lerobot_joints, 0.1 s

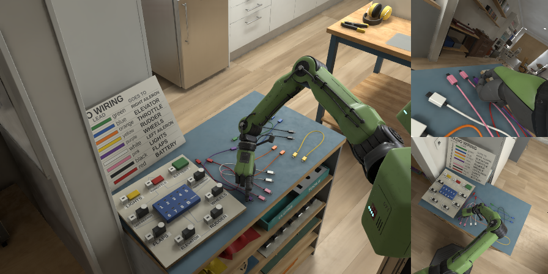R joints -50 110 94 44 56, 392 -363 879, 5 18 -98, 34 92 18, 0, tips 33 79 94, 29 109 122, 5 41 64, -10 38 59. Torso joints 675. Base. Camera 562 558 1941, -3 -75 -66, -100 7 -4
{"j1.pos": -50.1, "j2.pos": 109.6, "j3.pos": 94.1, "j4.pos": 43.6, "j5.pos": 56.3, "grip.pos": 0, "thumb_x.pos": 33.1, "thumb_y.pos": 78.5, "thumb_z.pos": 94.5, "index_x.pos": 29.1, "index_y.pos": 109.4, "index_z.pos": 121.8, "middle_x.pos": 5.2, "middle_y.pos": 40.6, "middle_z.pos": 64.1, "ring_x.pos": -9.9, "ring_y.pos": 37.7, "ring_z.pos": 58.7, "t1.pos": 674.9, "forward.pos": 0.0, "left.pos": 0.0, "turn_left.pos": 0.0}

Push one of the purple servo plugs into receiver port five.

{"j1.pos": -49.6, "j2.pos": 109.5, "j3.pos": 92.8, "j4.pos": 47.1, "j5.pos": 56.8, "grip.pos": 0, "thumb_x.pos": 33.4, "thumb_y.pos": 78.2, "thumb_z.pos": 95.0, "index_x.pos": 29.4, "index_y.pos": 109.1, "index_z.pos": 121.6, "middle_x.pos": 5.2, "middle_y.pos": 40.6, "middle_z.pos": 64.0, "ring_x.pos": -9.9, "ring_y.pos": 37.7, "ring_z.pos": 58.6, "t1.pos": 675.1, "forward.pos": -0.1, "left.pos": 0.0, "turn_left.pos": 0.0}
